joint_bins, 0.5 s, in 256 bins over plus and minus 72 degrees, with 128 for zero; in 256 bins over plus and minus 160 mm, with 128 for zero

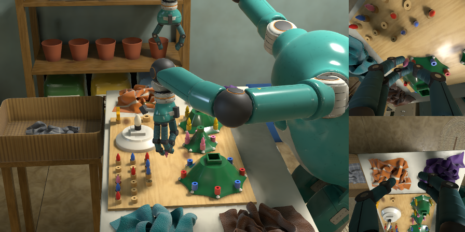R joints 117 105 -76 100 107 -98 -157, 462 -443 964, 0 0 -100, -100 -1 0, 47, tips 0 -32 145, 12 32 147, -12 31 147. L joints 119 59 -80 98 -83 98 -58, 516 164 872, -4 19 -98, -56 -81 -14, 0, tips 0 8 144, 12 -12 147, -12 1 143. Torso joints 360. Base. Camera 631 1543 1714, -9 -88 -47, -100 9 1

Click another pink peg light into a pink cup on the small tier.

128 128 128 128 128 128 128 95 128 128 128 128 128 128 128 128 128 135 114 126 140 138 126 190 0 128 128 128 128 128 128 128 128 128 127 128 128 128
